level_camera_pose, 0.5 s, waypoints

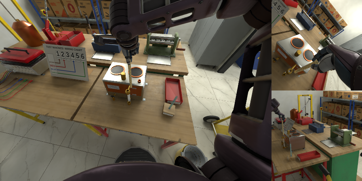R -31 240 357, 3 100 3, 4 -3 100, 6, tips 13 29 104, 20 47 105, 5 49 106, -8 34 48, -18 35 43. Base. Camera 652, 0 79 61, 100 0 0
R492560339503600503504497600006t500500500i500500500m500500500r500500500l500500500 B500500500

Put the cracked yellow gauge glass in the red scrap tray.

R524563344515597520458488590000t501512496i498493498m500493497r499502499
